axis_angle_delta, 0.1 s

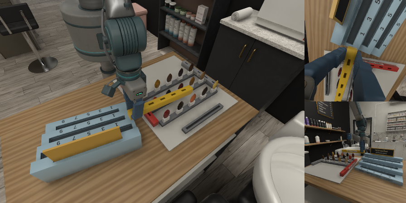R 656 -167 136, 0 -3 -100, -99 11 0, 25. Base. Camera 954 -311 551, -52 40 -76, 59 80 2

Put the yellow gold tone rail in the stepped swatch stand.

position: -2.1 -4.9 0.2; rotation: -0.28 0.15 -0.95 1.5; gripper: 1.5
